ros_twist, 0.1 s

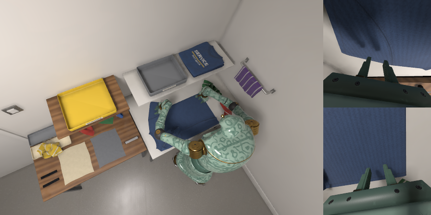R 541 -139 795, 0 1 -100, 99 14 0, 35. L 583 343 793, 18 41 -89, -92 39 0, 35. Base. Camera 23 621 2344, 34 -21 -92, -36 -93 7

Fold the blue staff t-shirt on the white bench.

right_twist: {linear: {x: 0.000, y: 0.000, z: 0.000}, angular: {x: 0.00, y: 0.00, z: 0.00}}
right_gripper: {position: 0.035}
left_twist: {linear: {x: 0.000, y: 0.000, z: 0.000}, angular: {x: 0.00, y: 0.00, z: 0.00}}
left_gripper: {position: 0.035}
cmd_vel: {linear: {x: 0.096, y: 0.003}, angular: {z: -0.04}}
